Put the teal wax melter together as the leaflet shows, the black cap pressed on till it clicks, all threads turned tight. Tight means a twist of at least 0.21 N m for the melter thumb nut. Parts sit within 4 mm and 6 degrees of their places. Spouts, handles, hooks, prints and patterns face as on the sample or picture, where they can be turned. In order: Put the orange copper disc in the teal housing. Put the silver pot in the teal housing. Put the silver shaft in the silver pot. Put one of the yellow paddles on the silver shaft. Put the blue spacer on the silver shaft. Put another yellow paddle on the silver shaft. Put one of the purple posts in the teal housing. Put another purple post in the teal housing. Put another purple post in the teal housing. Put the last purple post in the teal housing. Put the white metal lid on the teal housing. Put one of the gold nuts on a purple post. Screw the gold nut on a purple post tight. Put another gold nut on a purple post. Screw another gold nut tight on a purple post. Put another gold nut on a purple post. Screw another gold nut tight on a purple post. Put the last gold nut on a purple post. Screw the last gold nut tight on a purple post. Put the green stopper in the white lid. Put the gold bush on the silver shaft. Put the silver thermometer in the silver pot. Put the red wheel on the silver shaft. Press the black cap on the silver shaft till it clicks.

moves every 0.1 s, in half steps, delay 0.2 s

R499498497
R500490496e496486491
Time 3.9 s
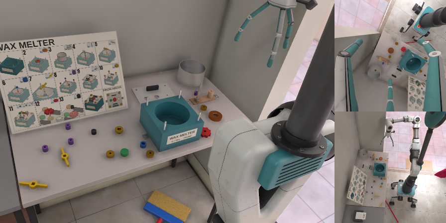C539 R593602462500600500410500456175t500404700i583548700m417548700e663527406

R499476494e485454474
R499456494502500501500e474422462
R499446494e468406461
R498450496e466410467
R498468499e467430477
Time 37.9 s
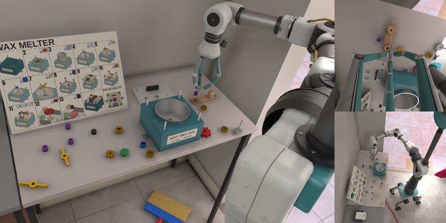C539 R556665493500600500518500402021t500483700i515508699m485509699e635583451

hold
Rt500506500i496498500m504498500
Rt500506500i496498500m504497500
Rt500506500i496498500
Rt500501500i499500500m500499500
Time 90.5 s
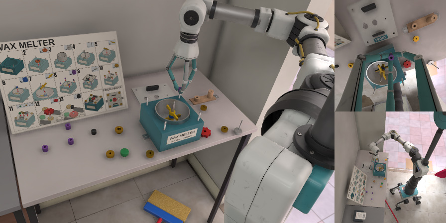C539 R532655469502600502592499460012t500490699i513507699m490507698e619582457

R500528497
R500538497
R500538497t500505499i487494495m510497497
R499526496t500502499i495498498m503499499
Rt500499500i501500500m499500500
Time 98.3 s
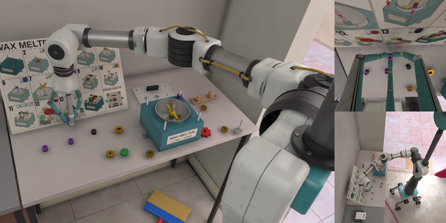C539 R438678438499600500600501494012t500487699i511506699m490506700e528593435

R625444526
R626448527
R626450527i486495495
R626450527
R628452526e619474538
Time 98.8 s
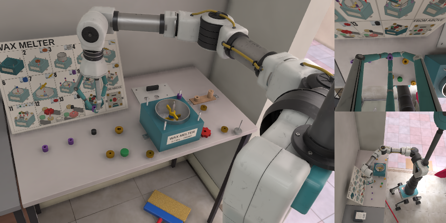C539 R461665443499600501600501494012t500487699i511506699m490506700e551586451

R626452527
R625452526
R621456524
R604468521
R586482517
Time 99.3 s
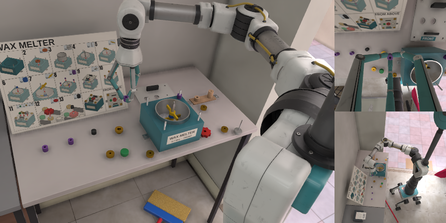C539 R485656449499600500600501494012t500487699i511506699m490506700e577581459

R554494510
hold
hold
hold
hold
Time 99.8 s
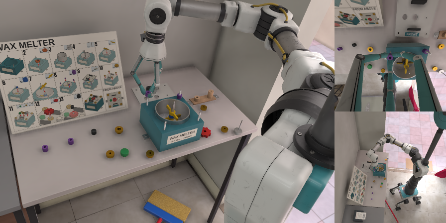C539 R503651453499600500600501494012t500487699i511506699m490506700e592580460

hold
R499502496
R499506496
R500510497
R500512497
R500512497
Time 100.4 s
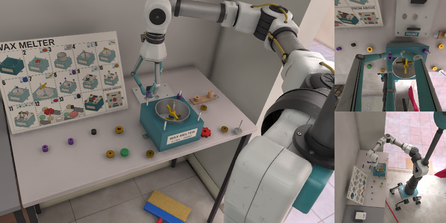C539 R504652453500600500600500494012t500487699i511506699m490506700e592580460

R500510497
hold
hold
hold
hold
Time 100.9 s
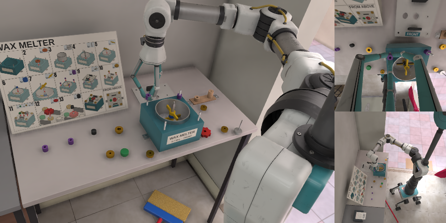C539 R504655453500600500600500494012t500487699i511506699m490506700e592581460

R500512497
R500528497
R500538497
R500538497t500507498i489497497m511493496
R499526496t500502499i496499499m504498499
Rt500499500i501500500m499500500
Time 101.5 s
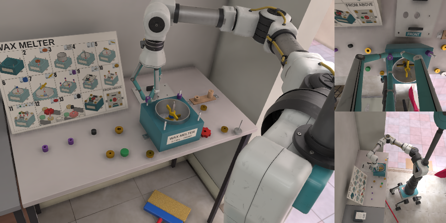C539 R504658453500600500600500494012t500487699i511506699m490506700e592583460

R500504497t500499500i501500500m499501500
Rt500498500i502501500m499501500
Rt500498500m498501500
Rt500496500i504502500m495503500
hold
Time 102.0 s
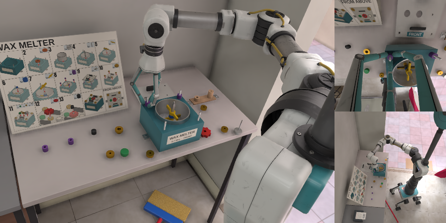C539 R504662453500600500600500494017t500485699i513507699m488507700e592584460

Ri503502500m497502499
hold
hold
Rt500499501
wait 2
R500470497
R496442495t500499500i501501500m499500500
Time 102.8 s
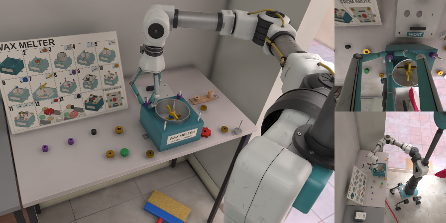C539 R504662453500600500600500494027t500480700i517510700m483510699e592584460

R479420485e477466499
R457422474
R428456458
R405496447
R394526438
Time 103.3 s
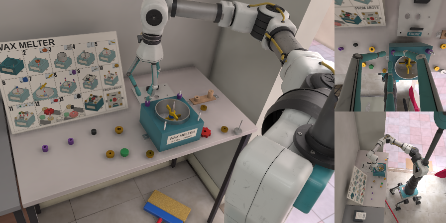C539 R500651451499600500600501494029t500479700i518511700m482510699e590580460

R390540436
R390544436
R388544438
R388544438
R389544435
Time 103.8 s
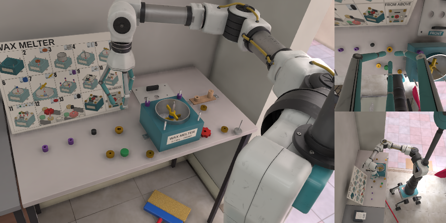C539 R478657440500600500600500494029t500479700i518511700m482510699e567582457

R389542435
R390544436
R392548440
R400554444
R426560455
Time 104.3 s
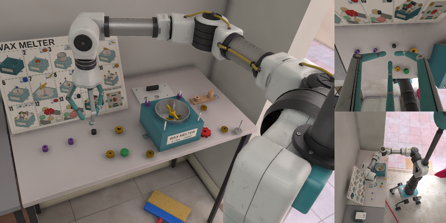C539 R454666427500600500600500494029t500479700i518511700m482510699e543587447

R453560470
R478542486
R494522495
hold
R500500497
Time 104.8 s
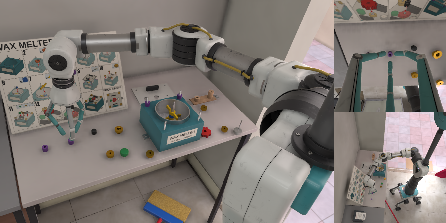C539 R442678420500600500600500494029t500479700i518511700m482510699e529593436

hold
hold
R502512496
R502526496
R504534495
R501532494
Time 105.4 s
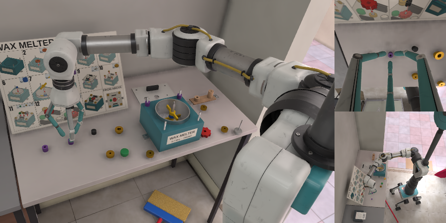C539 R442679420500600500600500494029t500479700i518511700m482510699e529594436

R501520494
hold
hold
Rt500504500i498498500m502499500
Rt500506500i496497500m504498500
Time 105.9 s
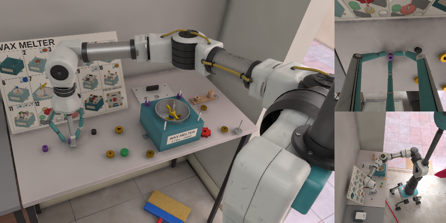C539 R442684419500600500600500494029t500479700i518511700m482510699e529597435

Rt500506500i496497500
Rt500506500i495498500m504498500
Rt500506500i495498500m504498500
Rt500506500i495498500m504498500
Rt500502499i498498499m501499500
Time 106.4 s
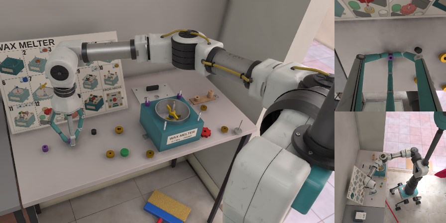C539 R442684419500600500600500494016t500487700i513508700m486508699e529597435

Rt500506497i493495496m507496497
Rt500510496i488492495m512493495
Rt500511496i486491494m514492494
hold
hold
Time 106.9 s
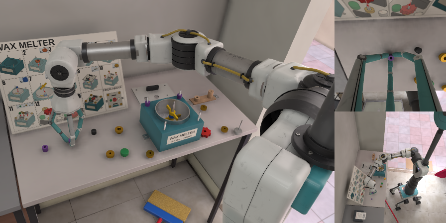C539 R442684419500600500600500494013t500490699i512507699m488507699e529597435

Ri485492494
hold
hold
R516474498500502500500
R537450500500504500500
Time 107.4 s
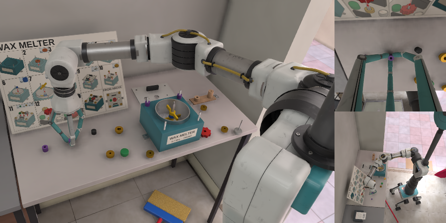C539 R442684419500600500600500494012t500490699i511507699m488507699e529597435

R571432503500506500500e557458552
R601432503500508500500
R624436504500508500500
R634440504499508498500
R636442503499508498500
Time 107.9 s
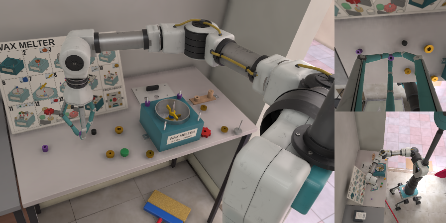C539 R454675420499600500600501490012t500490699i511507699m488507699e537591443

R636444503499508498500
R637444502500508497500
R636444503500508497500
R636444503500508497500m514494495
R636444503499510498500
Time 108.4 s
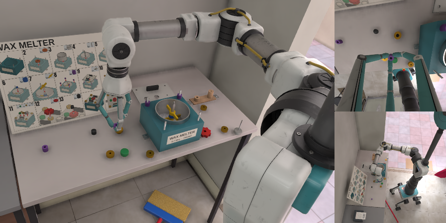C539 R482663422499600500599502484012t500490699i511507699m488507699e562585456

R636444503499510498500
R633448503499508498500
R614464501500506497500
R590484499499506496500
R556496499
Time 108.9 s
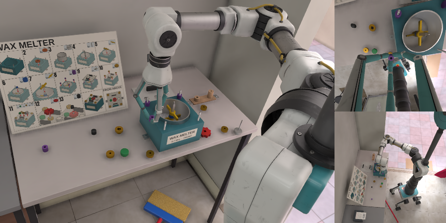C539 R507653423498600500598502479012t500490699i511507699m488508699e589580460

R526500498
hold
hold
hold
hold
hold
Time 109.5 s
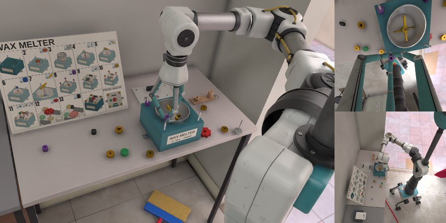C539 R519651423500600500597500476012t500490699i511507699m488508699e600580460

hold
R498498497
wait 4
R499500498
R497502500
R497506500
R499510498
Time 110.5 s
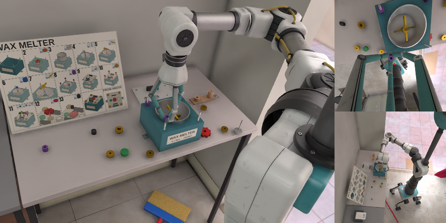C539 R519651423500600500597500476012t500490699i511507699m488508699e599580460

R499512498
R499512498t500509497i485493494m514492494e507500500
R499510498
hold
R500500497
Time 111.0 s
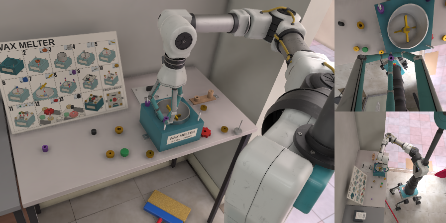C539 R519654424500600500597500476012t500490699i511507699m488507699e599581460

hold
hold
R500514497m514494495
R500528497
R500540497
R500538497t500507498i489494496m511495496
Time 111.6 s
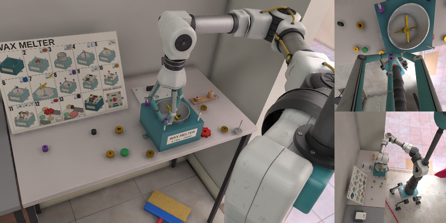C539 R519655424500600500597500476012t500490699i511508699m488507699e599581460

R500528497t500502499i496498499m504498499
Rt500499500i501500500m499500500
Rt500499500i501501500m499501500
Rt500498500i501501500m499501500
Rt500498500i502501500m498501500
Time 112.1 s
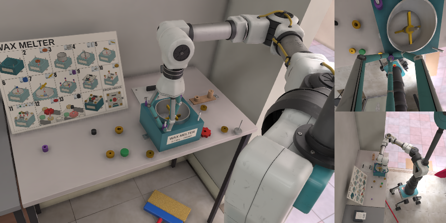C539 R519662424500600500597500476014t500489699i512508700m487508699e599584460

Rt500493500i504502500m496502500
Rm496502500
Rt500495500i502501500m498501500
hold
hold
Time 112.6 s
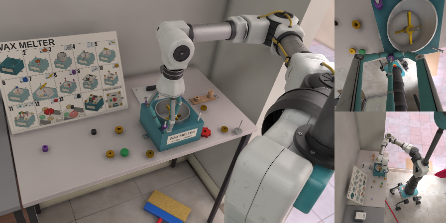C539 R519662424500600500597500476025t500482699i516510700m483510699e599584460

hold
R492470496501498502500
R478448494t500499500i501500500m499500500
R442442488500496500500
R408460482500494500500
R382488479500494500500e383492495
R370510478500494500500
